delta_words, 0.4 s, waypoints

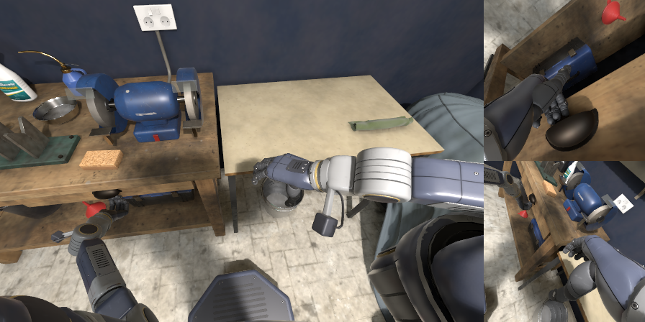R 75 421 225, -14 99 10, -79 -17 58, 80, tips 15 0 125, 21 94 125, 4 94 126, -12 94 122, -28 96 107. L -502 680 347, -23 0 97, 0 -100 0, 0, tips 64 -96 80, 20 -33 103, 6 -33 95, -8 -31 95, -22 -29 72. Base. Head -8 53. Camera 1402, 0 80 60, 100 0 0

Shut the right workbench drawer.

R right 0 close 1t500500500i500499500m500500500r500500500l500500500 L left 4 up 3 away 11 tipaway 0t500500500i500500500m500499502r500500500l500500500 B500500500
